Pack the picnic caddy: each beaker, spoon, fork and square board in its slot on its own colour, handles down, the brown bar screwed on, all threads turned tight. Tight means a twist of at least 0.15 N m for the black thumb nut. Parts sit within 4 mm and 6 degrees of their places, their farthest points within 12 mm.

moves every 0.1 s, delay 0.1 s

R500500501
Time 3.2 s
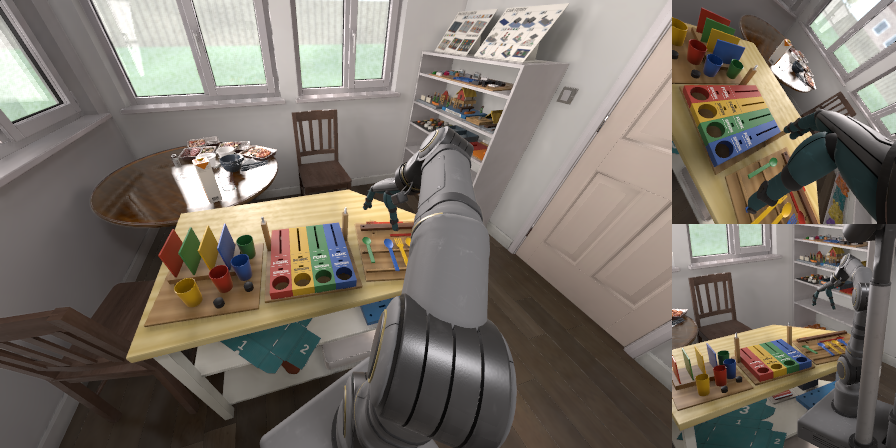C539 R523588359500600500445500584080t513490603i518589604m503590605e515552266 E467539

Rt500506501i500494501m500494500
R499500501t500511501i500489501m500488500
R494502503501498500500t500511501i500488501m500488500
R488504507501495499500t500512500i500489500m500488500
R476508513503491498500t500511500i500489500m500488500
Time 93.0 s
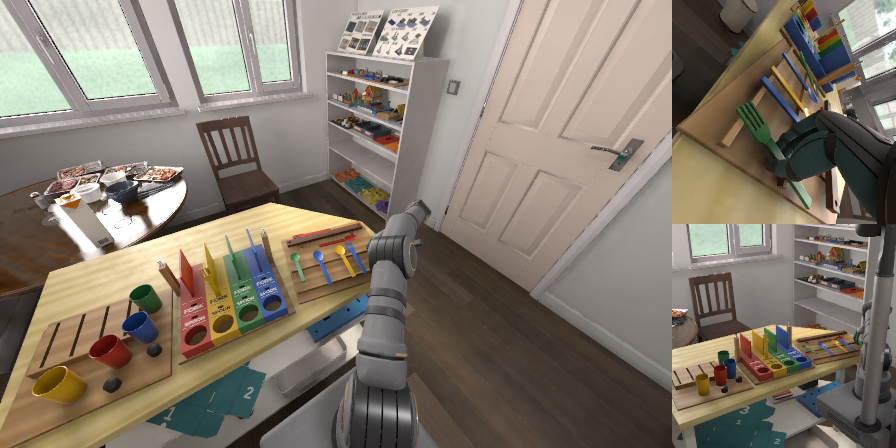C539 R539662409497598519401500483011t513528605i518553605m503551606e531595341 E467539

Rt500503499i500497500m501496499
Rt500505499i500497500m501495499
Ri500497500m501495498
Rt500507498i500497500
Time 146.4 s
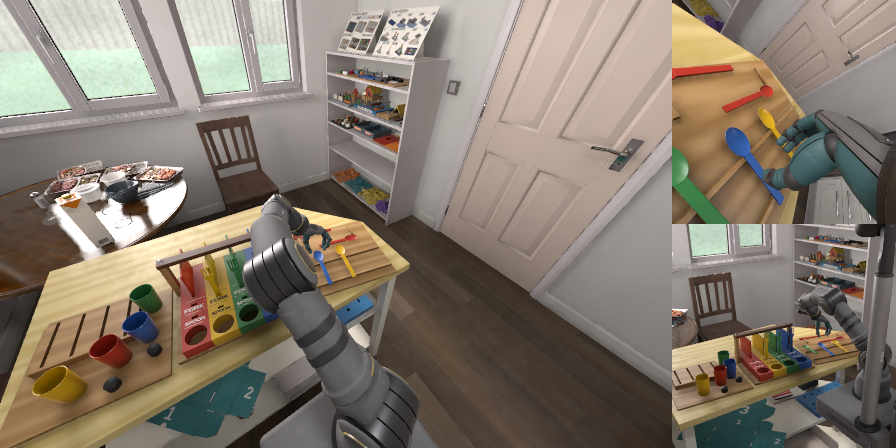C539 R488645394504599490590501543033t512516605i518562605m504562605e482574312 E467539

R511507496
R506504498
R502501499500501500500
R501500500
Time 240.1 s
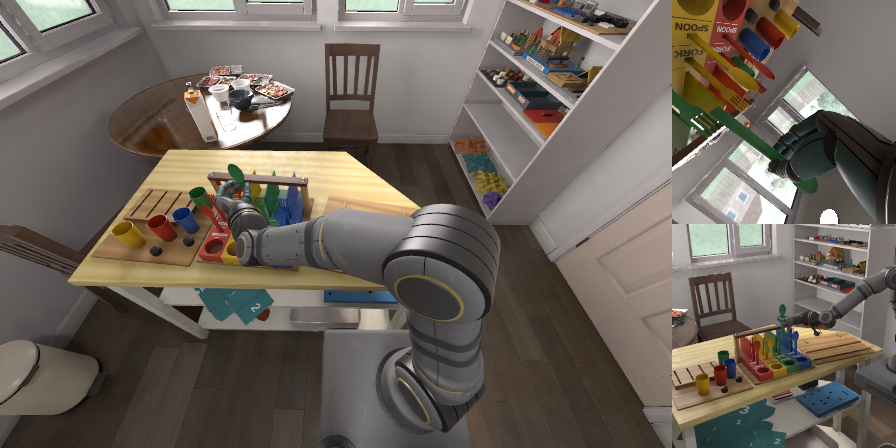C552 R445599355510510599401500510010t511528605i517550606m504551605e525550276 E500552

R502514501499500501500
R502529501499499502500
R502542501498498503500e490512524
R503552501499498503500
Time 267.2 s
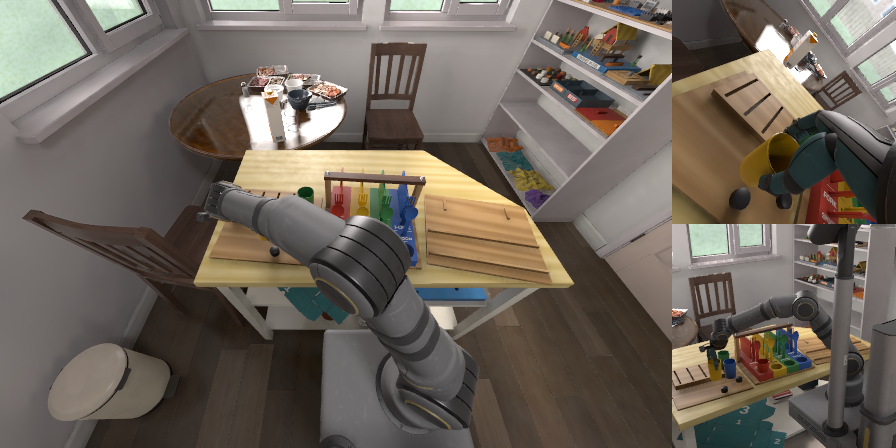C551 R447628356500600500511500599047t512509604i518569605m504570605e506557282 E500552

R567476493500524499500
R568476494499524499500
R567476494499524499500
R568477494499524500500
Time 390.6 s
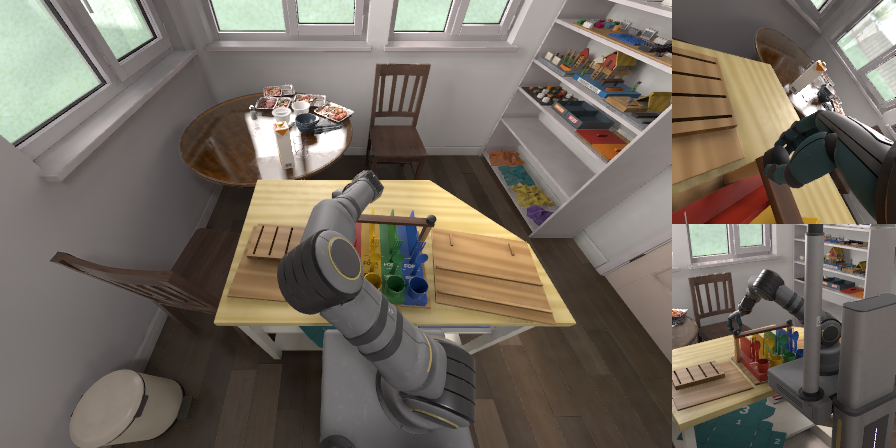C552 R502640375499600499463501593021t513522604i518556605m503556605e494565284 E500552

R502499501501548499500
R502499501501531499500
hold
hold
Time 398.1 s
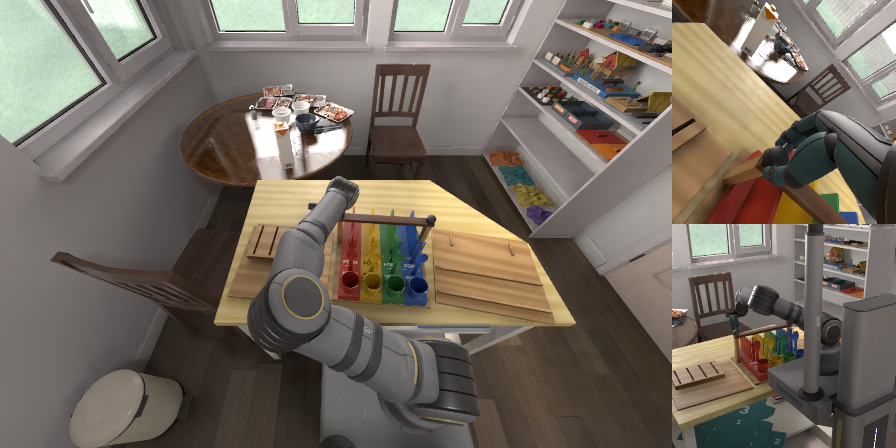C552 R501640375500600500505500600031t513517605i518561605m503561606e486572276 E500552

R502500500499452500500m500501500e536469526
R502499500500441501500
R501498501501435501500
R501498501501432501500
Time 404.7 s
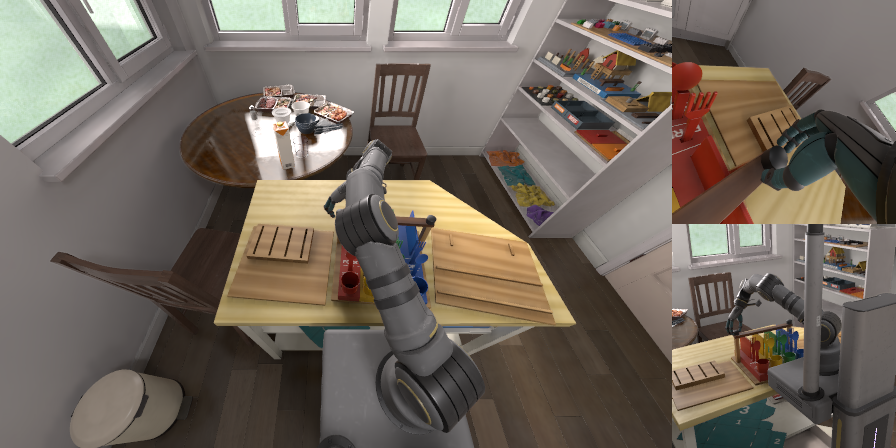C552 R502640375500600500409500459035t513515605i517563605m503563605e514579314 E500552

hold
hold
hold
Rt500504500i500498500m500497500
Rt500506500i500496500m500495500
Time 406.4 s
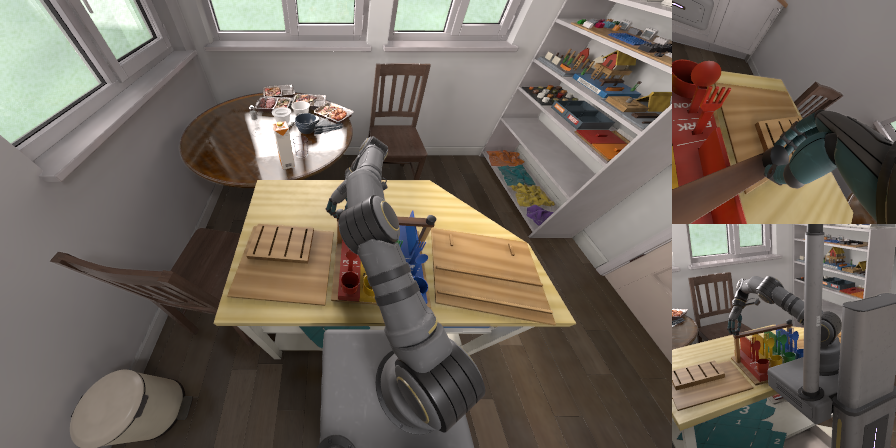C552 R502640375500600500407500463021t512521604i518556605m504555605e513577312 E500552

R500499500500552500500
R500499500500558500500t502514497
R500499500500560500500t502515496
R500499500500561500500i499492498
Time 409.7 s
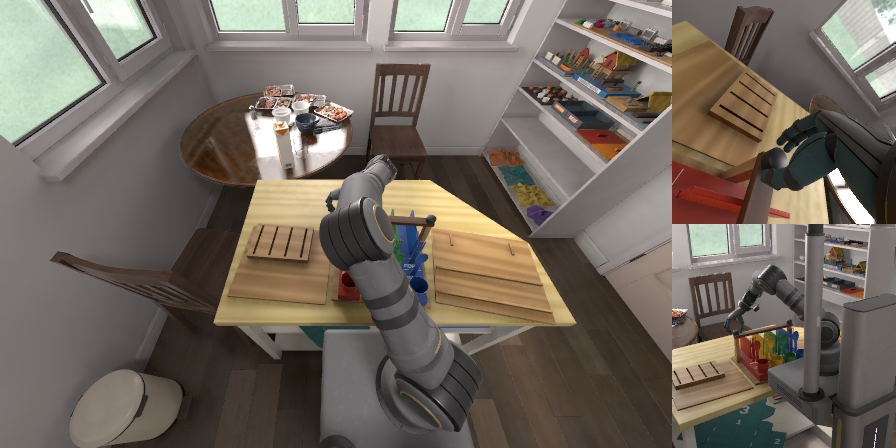C552 R501640375500600501404500526035t513515605i518563606m503564606e506565299 E500552

R503501499499439500500
R503501499499449500500
R502501499499468501500
R502500499500484500500
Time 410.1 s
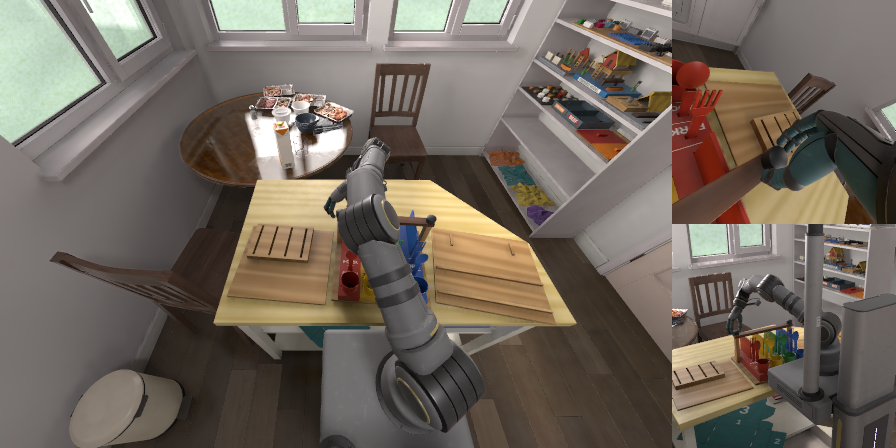C552 R502640375501600500410500455035t513515605i518563606m503564606e514578313 E500552

R501500499500495500500
R501499500500499500500
R500500500
hold
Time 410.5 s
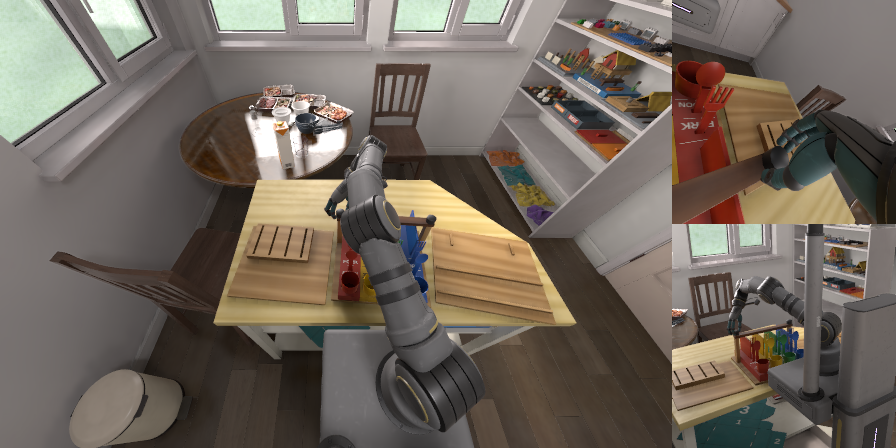C552 R502640375500600500413500451035t513515605i518563606m503564606e514579314 E500552

hold
Rt500506500i500494500m500494500
hold
Ri500493500m500494500
Rt499500500i500493500m500494500
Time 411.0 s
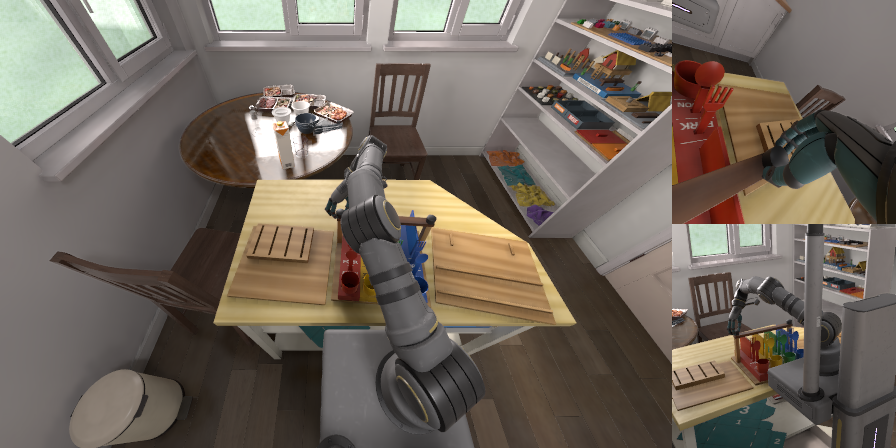C552 R502640375500600500412500452026t513519605i518558606m503558606e514579314 E500552

Ri500493500m500494500
Ri500498499m500494499
Rt500503499i500496499m500499499
Rt501510498i500494498m500498499
Rt501514497i499491498m500497499
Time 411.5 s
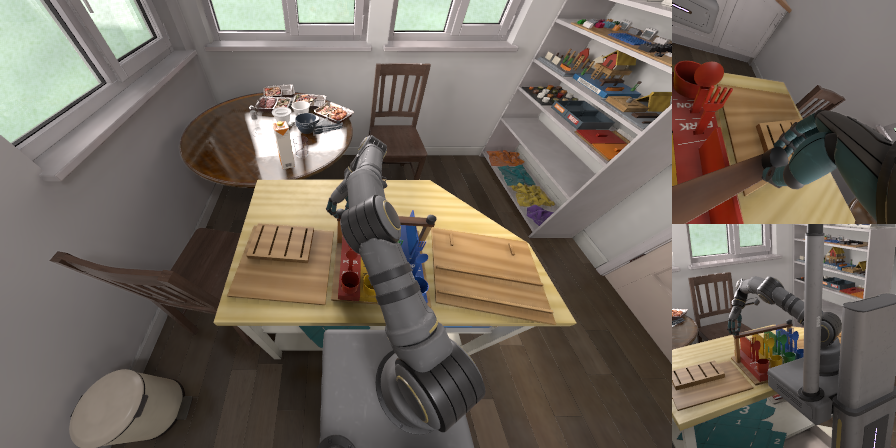C552 R502640375500600500412500452023t513519605i518554606m503554606e514579314 E500552

Rt501512498m501496499
R501499500500507500500
R501499500500519500500i500491497m501496498
R500499500500534500500m500496498
R500499501500547500500t501512497
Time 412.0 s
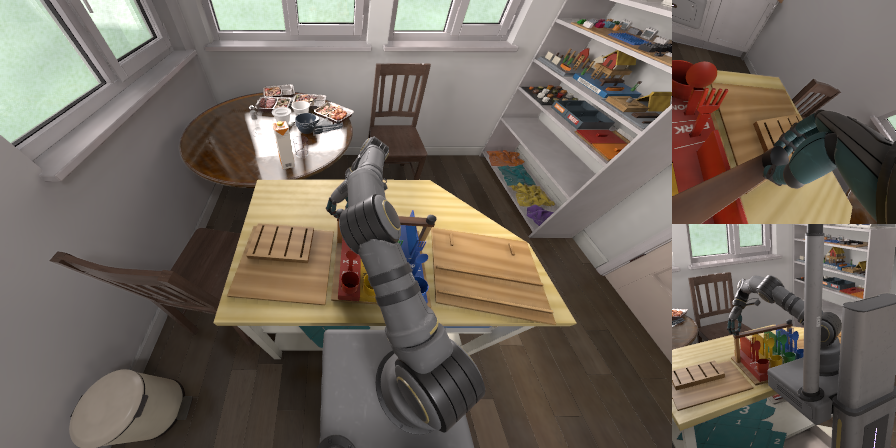C552 R502640375500600500407500462021t513520605i518554606m504554606e514578313 E500552

R501499501500555500500e481468466
R501499500500559500500t501513496i499491497m500496498
R501499500501561500500t501515496i499490497m500495498
R501499500500561500500
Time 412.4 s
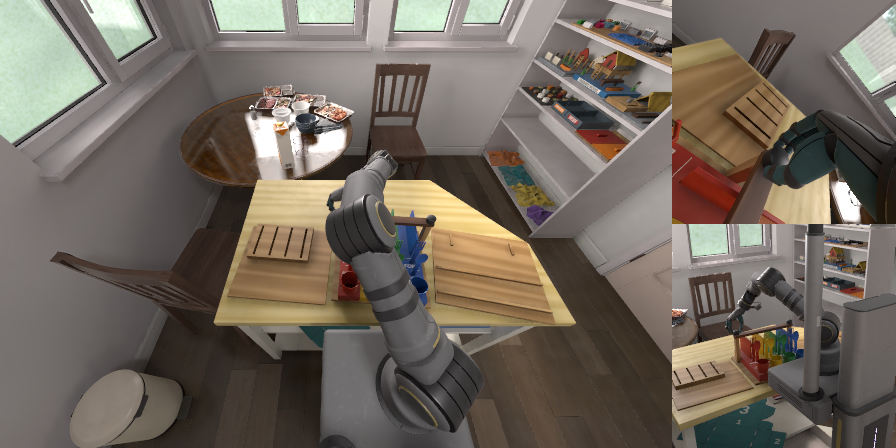C552 R501640375500600500406500533021t513520604i518554605m503554605e507566300 E500552

R501499500500561500500
R501499501500561500500e477490458
R502499500500561499500
R502499500500561499500
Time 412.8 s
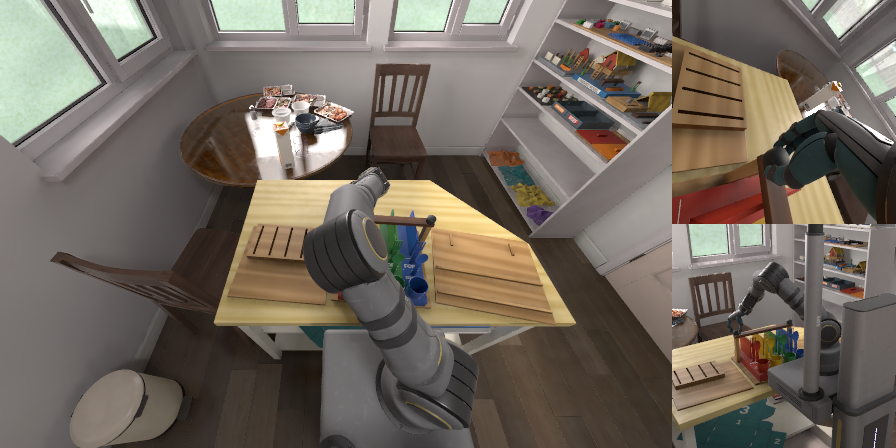C552 R501641375500600499443501582021t512520604i518554606m503554605e502561289 E500552

R502499500501557499500
R501499501501550499500
R501499500502537499500
R501499500501521499500
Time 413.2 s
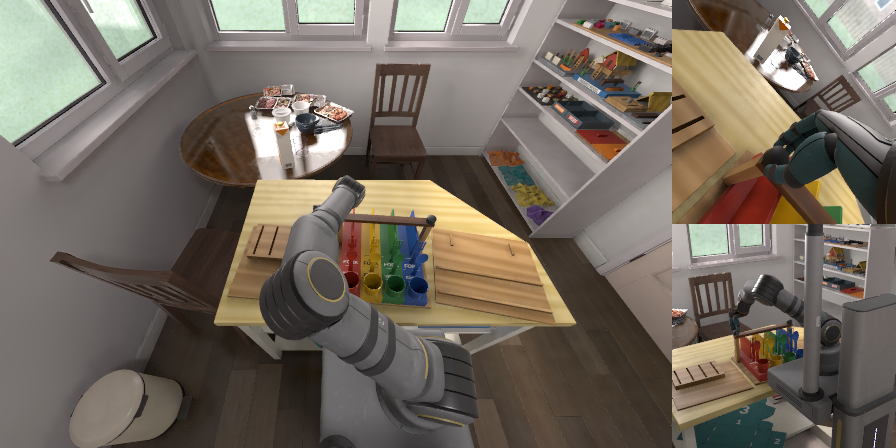C552 R502640375500600500508500600020t513521604i518554606m503555605e487571276 E500552

hold
hold
hold
hold
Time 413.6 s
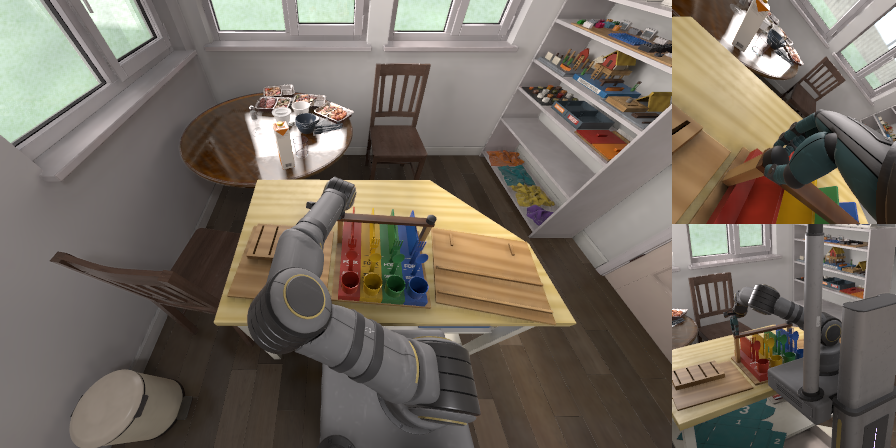C552 R502640375500600500516500599020t513521604i518554606m503555605e484574275 E500552

R501499500500499500500t501506499i499494499m500497499
R501499500500498500500t500499500i500499500m500499500
R501499500500497500500i500501500m500501500
R501499500499495500500t500499500i500502500m500502500
R501499500499492500500t500499500i500502500m500503500
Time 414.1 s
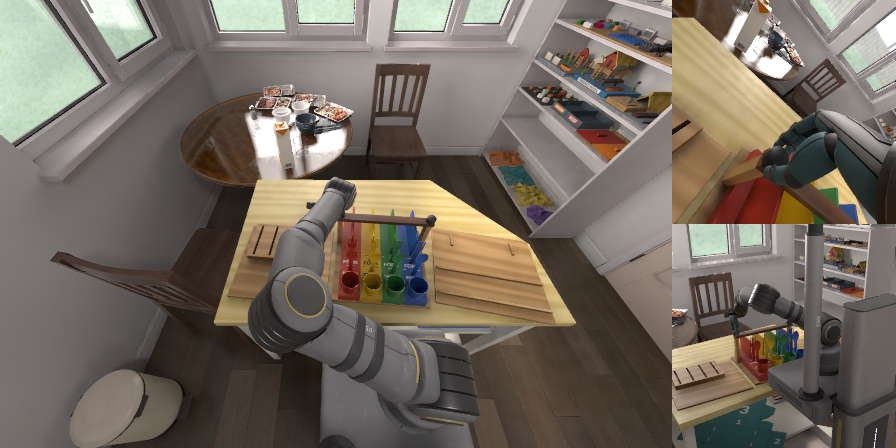C552 R502640376500600500514500599023t513519604i518555606m503556606e485573275 E500552

R501499500500488500500t500498500i500503500m500503500
R502500500500478501500t500494500i500507500m500506500
R502501499499467500500t500495500i500506499e533469517
R502500499499452500500t500498500
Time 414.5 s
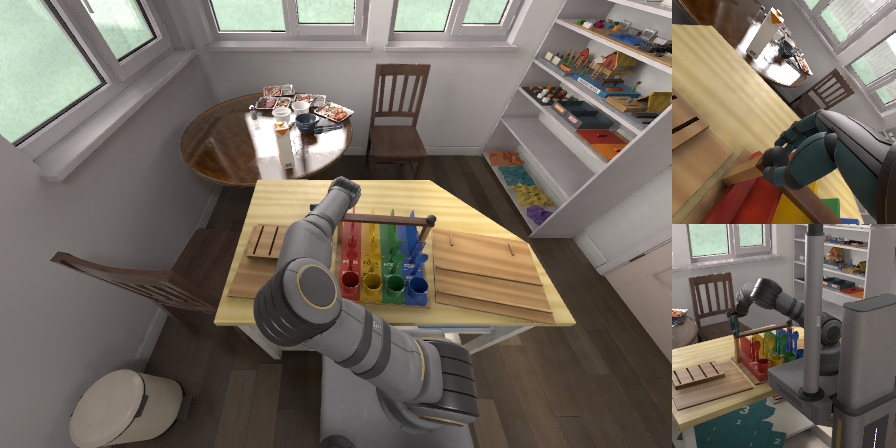C552 R501640375500600500496500600032t512516605i518561606m503561606e492565279 E500552

R501499500500441500500e541479534
R500498501501434501500i499500500
R501498501501432501500
R501498501500431501500
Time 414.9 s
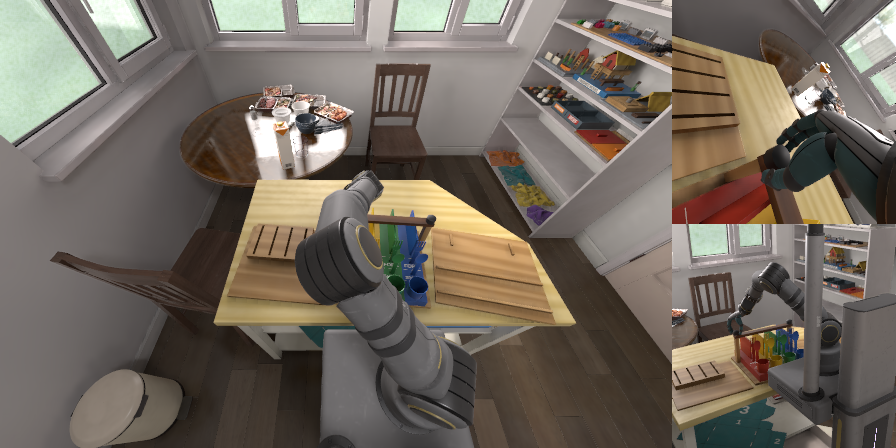C551 R501641375501600499443501582035t513515604i518563605m503563606e502560287 E500552

R502499500500431501500
R502500499499431501500e519534548
R503501499499432501500
R503501499499439500500
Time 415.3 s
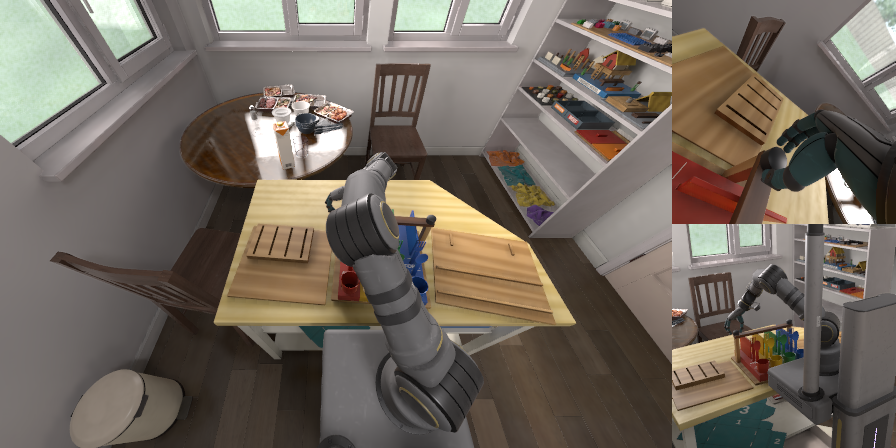C552 R501640375501600501400501507035t513515604i517563605m503563606e511570306 E500552

R503501499499449500500
R502500499499467500500
R501500499
hold
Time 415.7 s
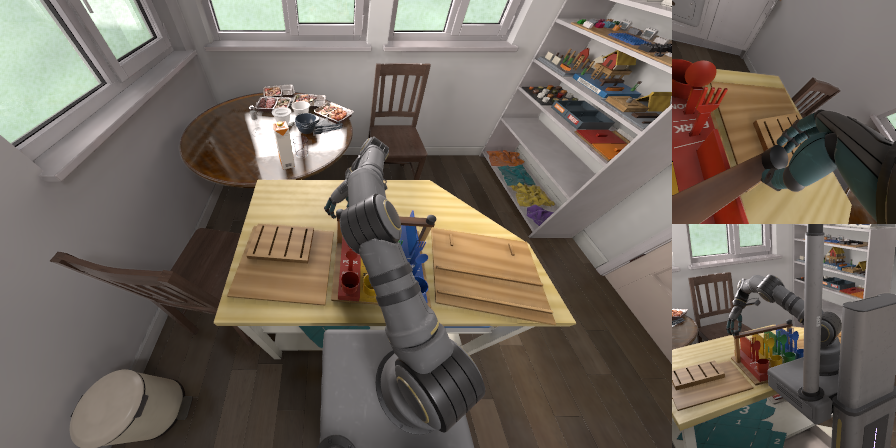C552 R502640375501600500412501453035t513515604i517563605m503563606e515579314 E500552

hold
hold
Rt500503500i500497500m501496499
Rt500505500i500495500m501494499
Rt500505500i500495500
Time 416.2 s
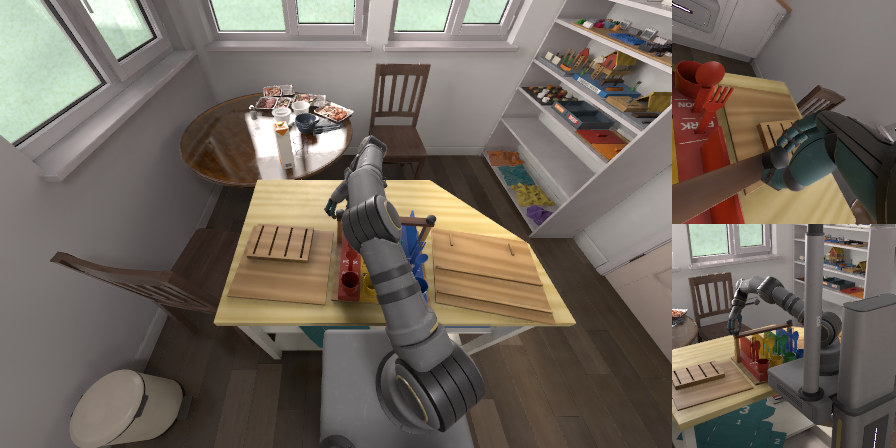C552 R502640375501600500413500452030t513517605i517561605m504560605e515579314 E500552

Rt500505500i500494500m500495500
Rt500504500i500494500m500496500
Rt500499500i500494500m500496500
Rt500502500i500498500m499500500
Rt500507498i500496498m500499499
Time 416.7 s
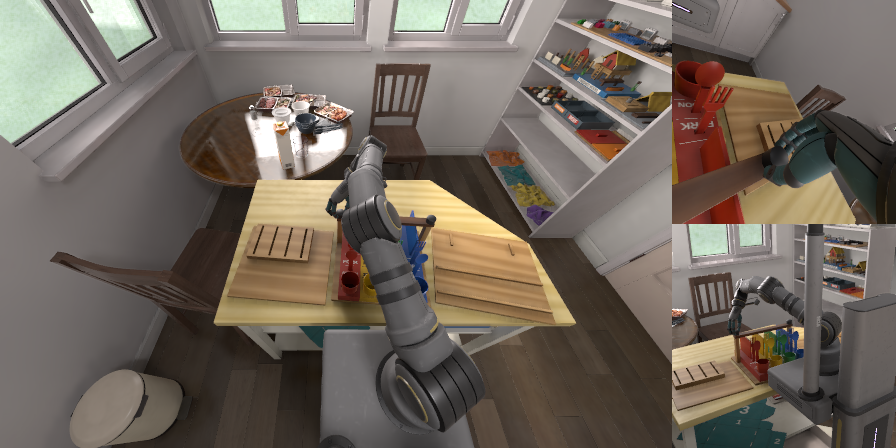C552 R502640375501600500412500452024t513519605i518556606m503556605e515579314 E500552

Rt501514497i500493498m500498499
Rt501515496i500491497m500496499
R501499500500502501500m500496499
R500499500500513500500i499490497m500495498
R500499500500526500500
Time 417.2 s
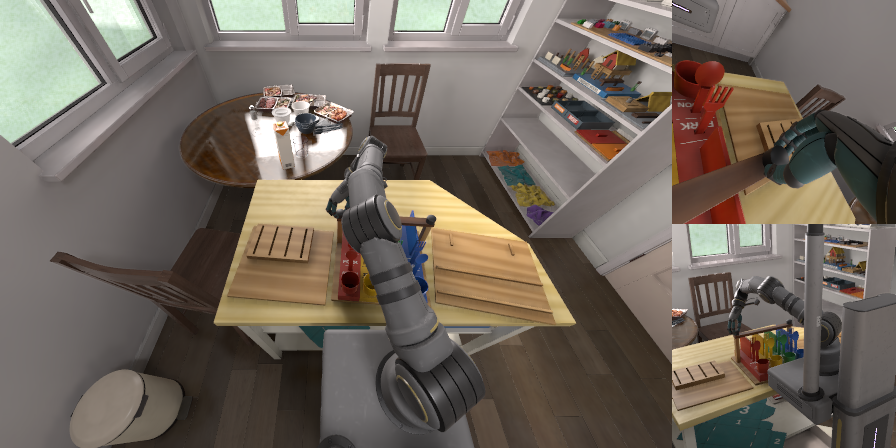C552 R502640375500600500411500455021t513522604i518555605m503555605e515579314 E500552

R500499500500541500500
R500499500501552500500
R500499500501558500500
R500499500500560500500e481469460
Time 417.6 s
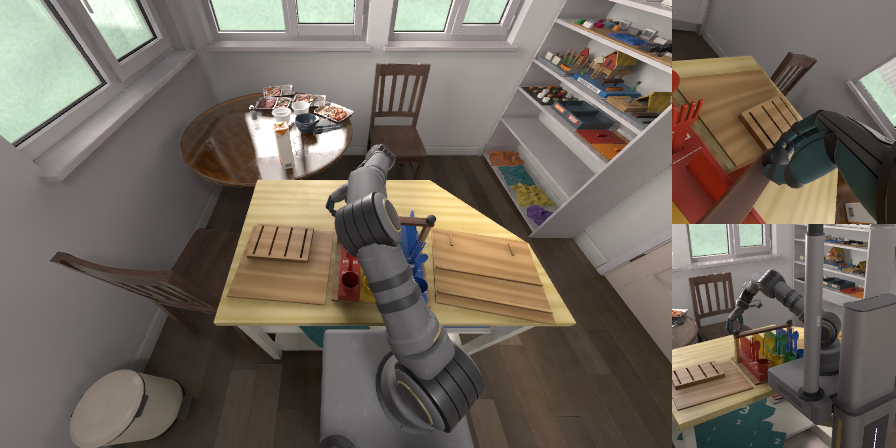C552 R501640375500600500400500507021t513521604i518555605m503555605e510568305 E500552

R500499501500561500500
R501499501500561500500
R501499500500561500500
R501499500500560500500e476494459
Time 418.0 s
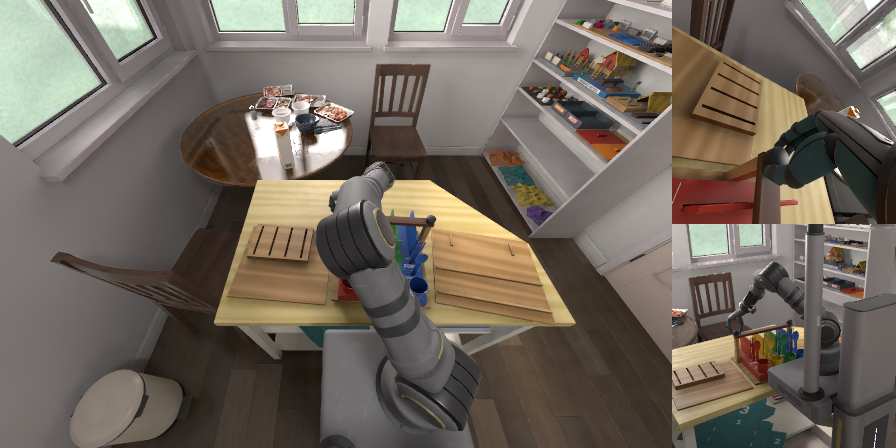C552 R501641375500600499429500571021t513521604i517555605m503555605e504560291 E500552

R501499500500560500500
R501499500500559499500
R501499501501554499500
R501499501501545499500
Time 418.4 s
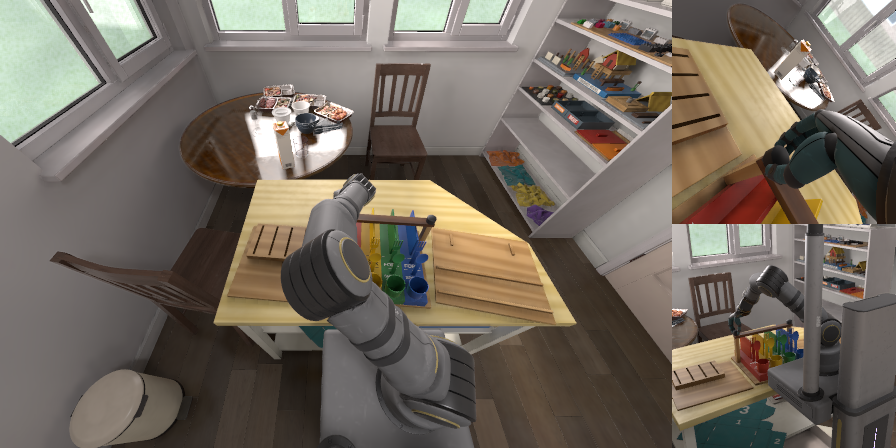C552 R502640375499600499483501598021t512522604i517556605m503556605e497561281 E500552

R501498501501529499500
R501498500501515499500
hold
R501499500
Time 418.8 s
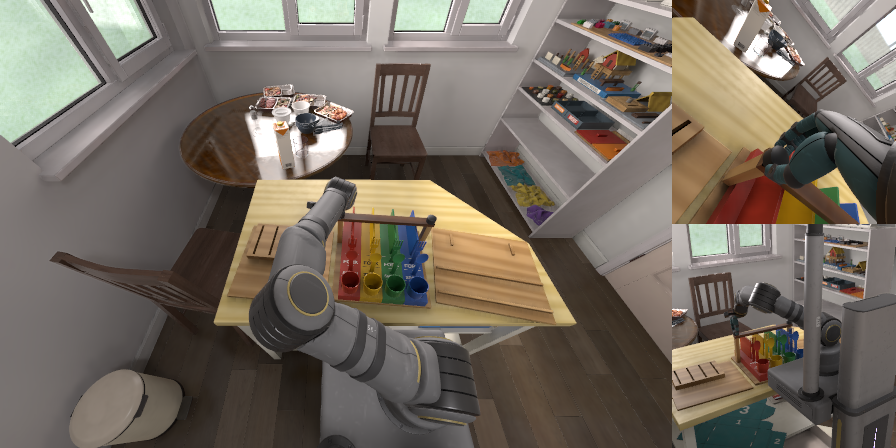C552 R502640375500600500516500599021t513522604i517555605m503556605e485573275 E500552

hold
hold
R501499500499499500500t500507499i500495499m500498500
R501499500499498500500t501500500i500500501m500500501
R501499500499496500500t500499500i500501500m500501500
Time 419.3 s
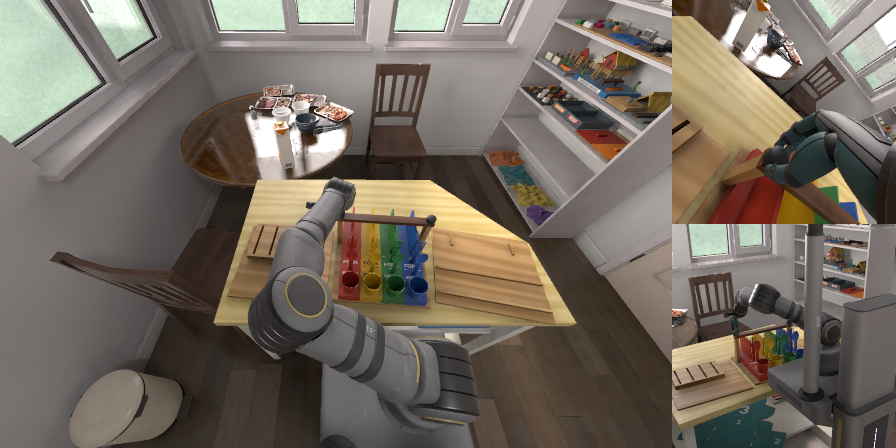C552 R502640375500600500516500599022t512521604i518556606m503556605e485573275 E500552

R501499500500495500500t500499500i500502500m500502500
R501499500500492500500t500498500i500502499m500502499
R501499500500488500500t500497500i500503500m500503500
R502500500500478500500t500495500i500505500m500505500
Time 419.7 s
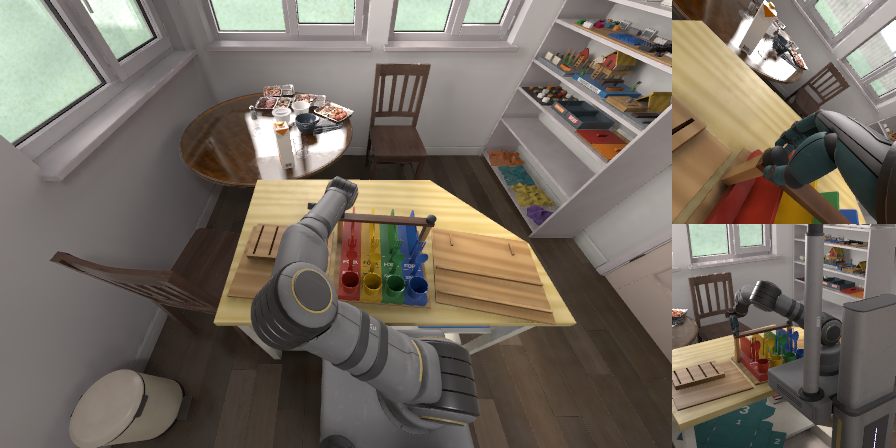C552 R501640375500600500507500600027t513519604i518559605m503558605e487570276 E500552

R502501500499467501500t500497500
R501501500499452501500t500498500e544468527
R501499500500441501500
R500497501501434501500
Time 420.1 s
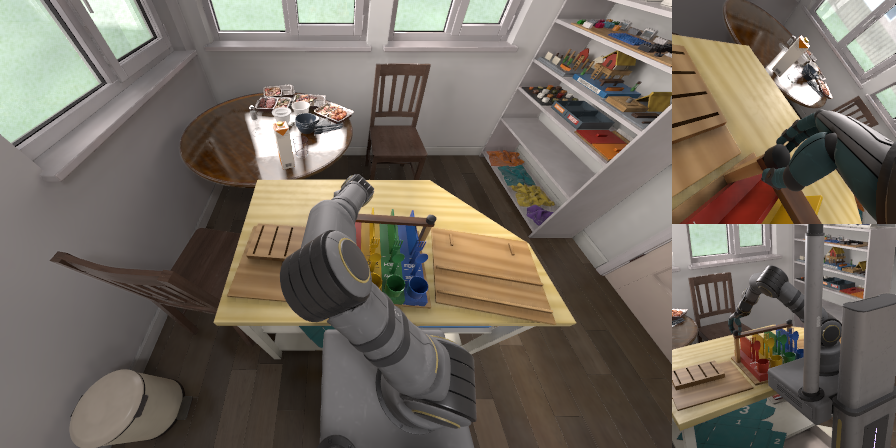C551 R502641375500600498469502595034t513516604i518563606m503562605e496562281 E500552

R501497501501432501500
R502498500501431501500
R502500499500431501500
R502501499500431500500e516535548
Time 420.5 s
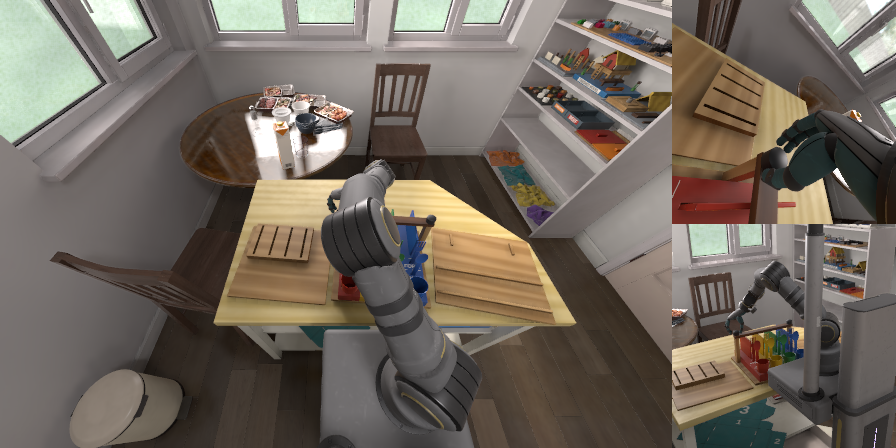C552 R501640375500600500407500536034t513516604i518563606m503563605e509563299 E500552

R502501499499432500500
R502501499499439500500
R503501499499449500500
R503500499499467501500
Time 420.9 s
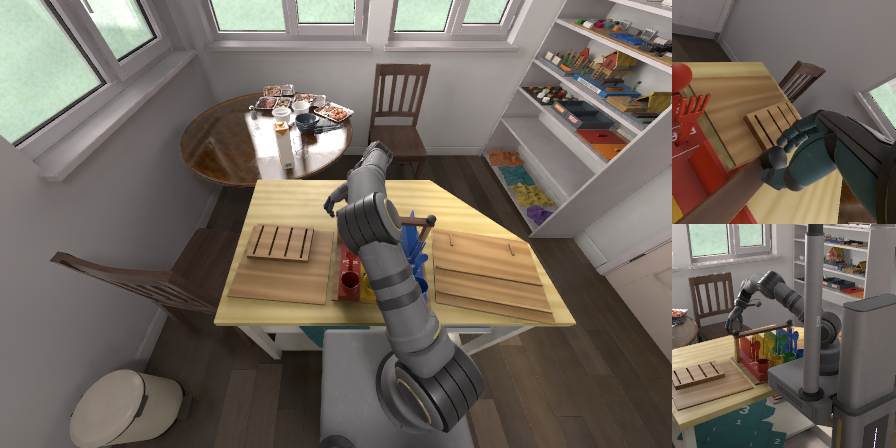C552 R501640375501600500404501471034t513516604i518563606m503563605e513573310 E500552

hold
hold
hold
hold
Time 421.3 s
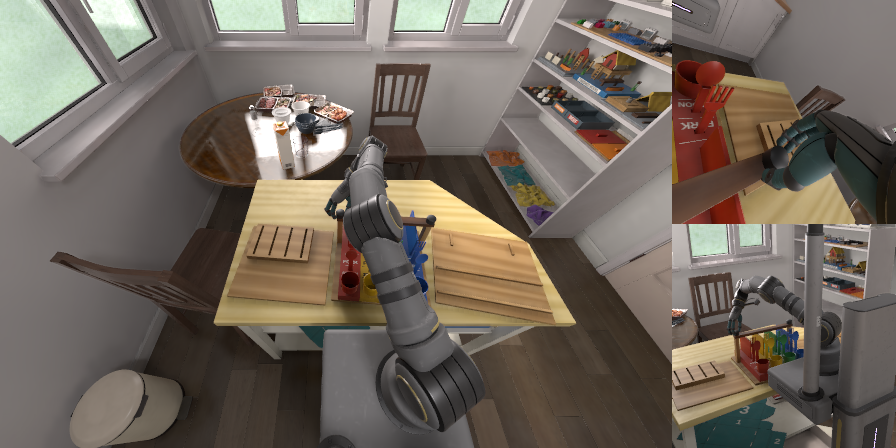C552 R502640375500600500413500451034t513516604i518563606m503563605e515579314 E500552

Rt500506500i500493500m500495500
hold
Rm500495500
Ri500497499m500499500
Rt500504499i500497499
Rt500505499i500496499m500499500
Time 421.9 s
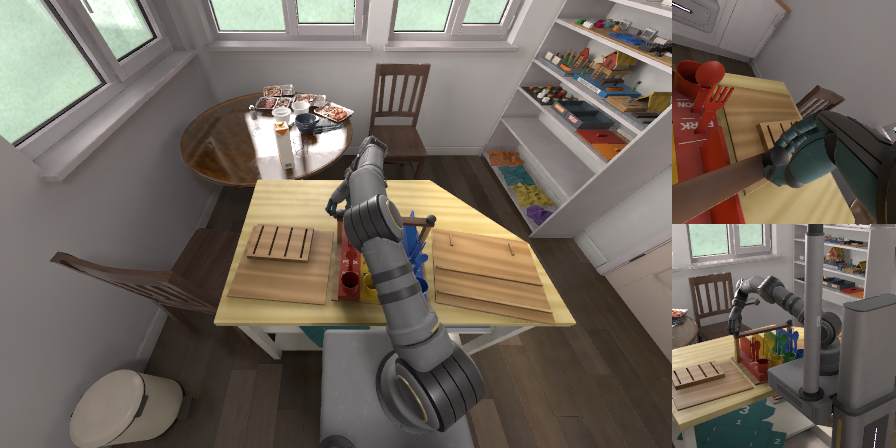C552 R502640375500600500412500452024t513520605i518557606m503558605e515579314 E500552

R500499500500507500500
R500499500500521500500
R500499500500537500500
R500499500500552500500
R500499500500560500500
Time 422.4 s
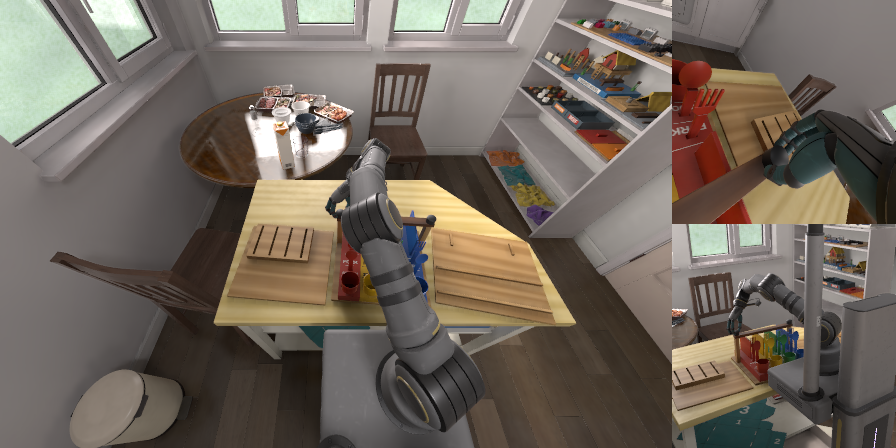C552 R502640375500600500405500469023t513521604i518557606m503557605e514575311 E500552

R500499500500565500500
R500499500500566500500e481470454
R500500500500566500500
R501500500500562500500
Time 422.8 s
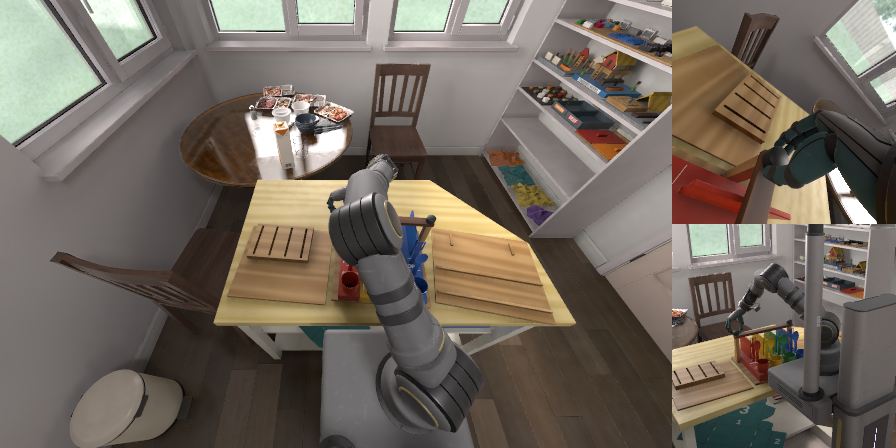C552 R501641375500600499413500549023t512520604i518556606m503557605e507561294 E500552

R501499500500555499500
R501499501501541499500t502505499
R501499501501523499500
R501499501
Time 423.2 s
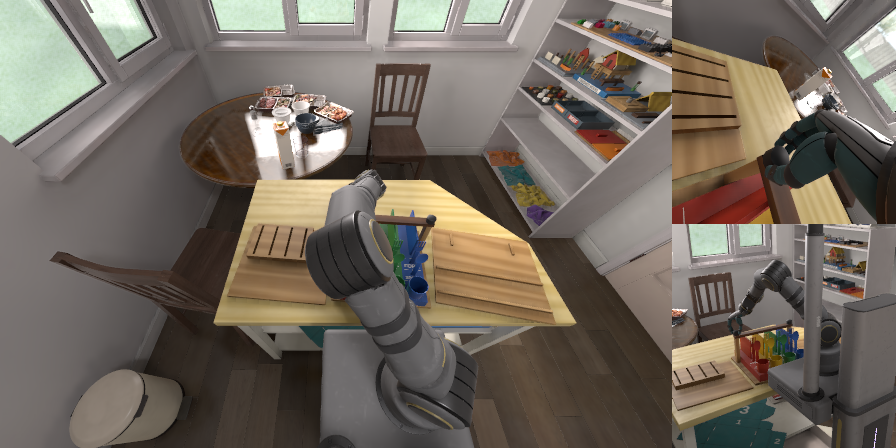C552 R501640375500600499452500588023t512521604i518557606m503558605e503558285 E500552

R501499501500502500500
hold
hold
R501499500500509500500t501506499i499495499m501498499
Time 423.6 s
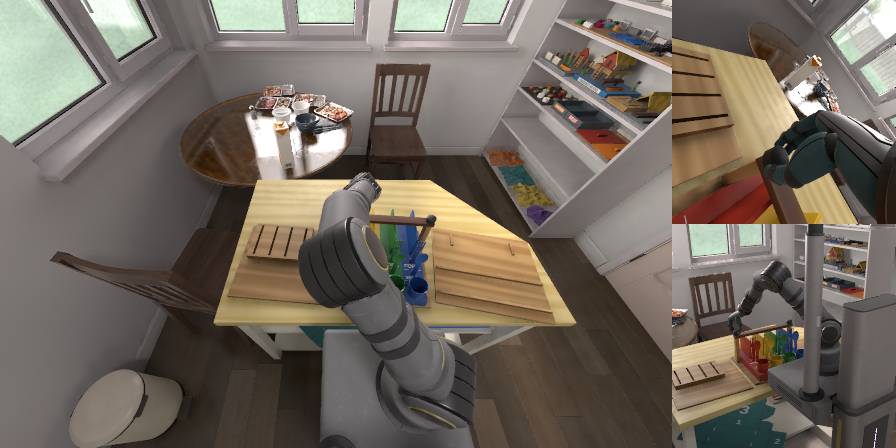C552 R502640375500600500460500592023t513521604i518557606m503557605e501559284 E500552

R501499500500519500500t502511498i499492498m501497499
R501500500500530500500t502514496i499490497m500496498
R501500500500536500500
R500499501500536500500i499489497m500496499
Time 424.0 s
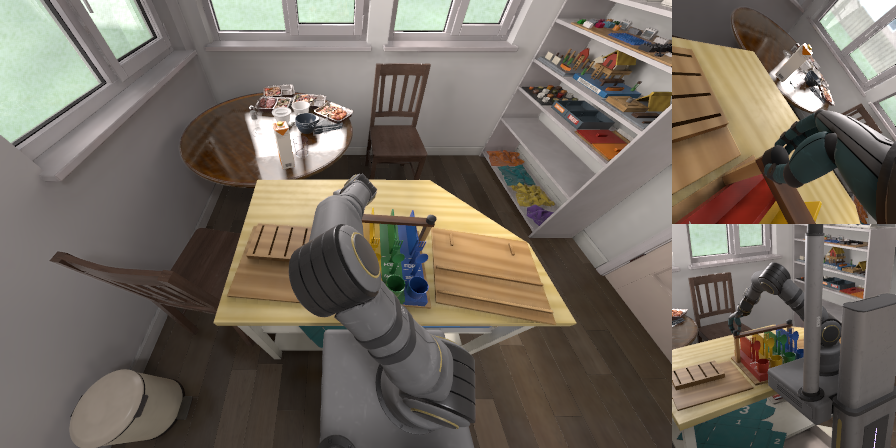C552 R502640375500600500476500597022t513522604i518557606m504557605e498560281 E500552

R500498501500532500500t500513497
R501498501501521500500
hold
hold
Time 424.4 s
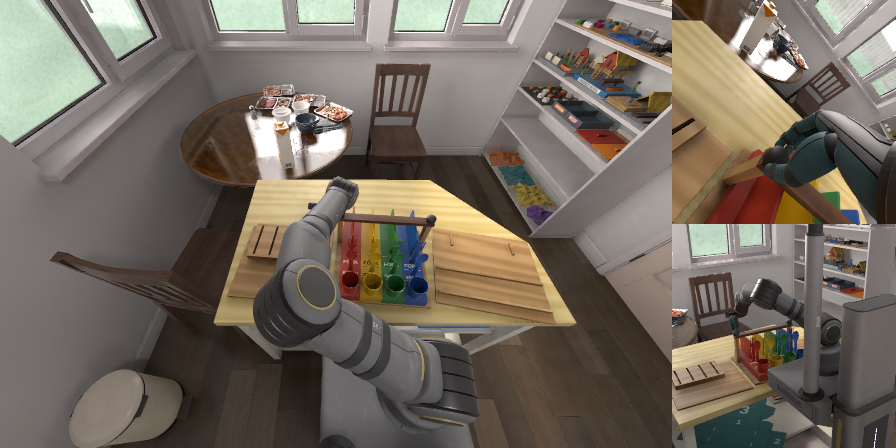C552 R502640375500600500515500599021t513522604i517556605m503556605e486572275 E500552

R501499500
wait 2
R501499500499499500500t501507498i500495499m500498499
R501499500499498500500t500499500i500499500m500499500
R501499500499496500500i500501500m500501500
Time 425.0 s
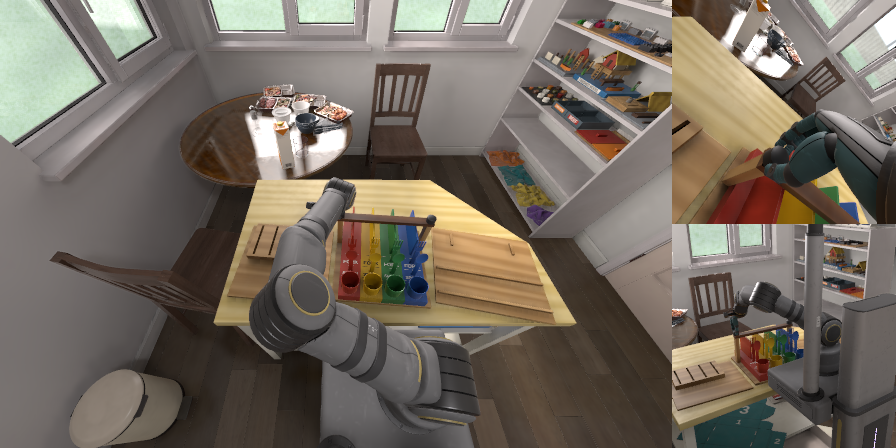C552 R502640375500600500515500599022t513522604i517556606m503557605e486572275 E500552

R501499500500495500500t500498500i500502500m500502500
R501500500500493500500t500498500i500502500m500503500
R502500500500489500500t500497500i500503500m500503500
R502500500500478501500t500496500i500505500m500505500
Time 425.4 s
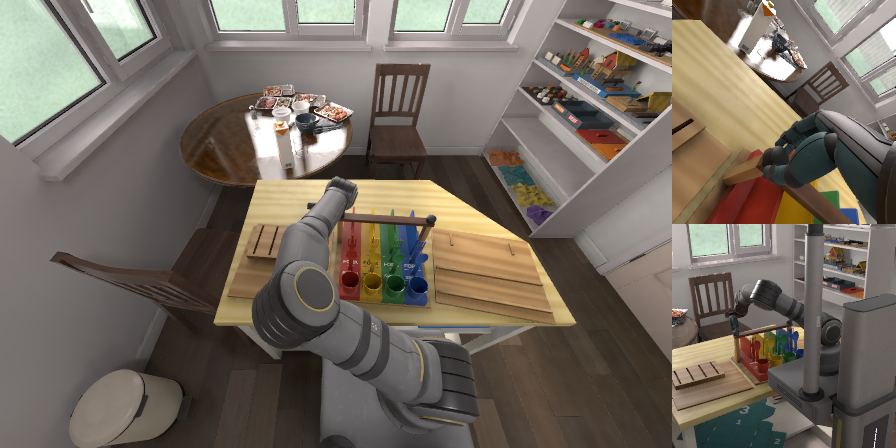C552 R501640375500600500509500600027t513519605i518559606m503559605e488569276 E500552

R501500500499466501500e537467518
R501500500499452500500
R501499500500441500500
R501498500501434501500
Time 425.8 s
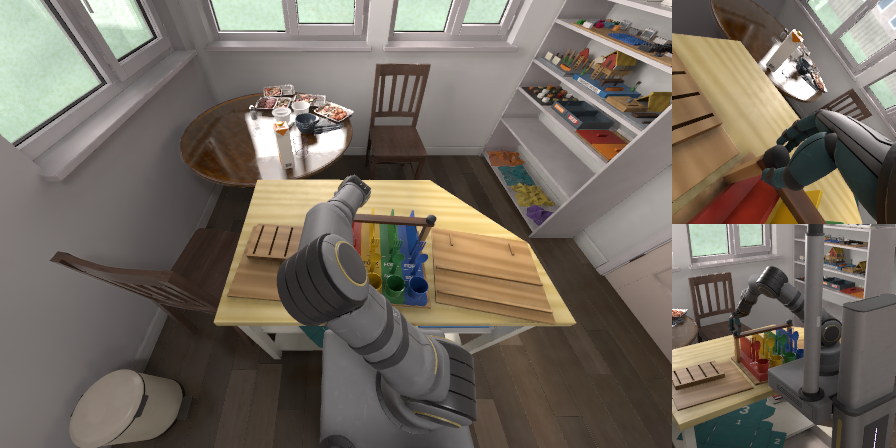C551 R501641375500600498469502595034t513516605i518563606m503563605e501559284 E500552

R501497501501432501500e527508543
R501498500501431501500
R502500500500431501500
R502500499499431501500
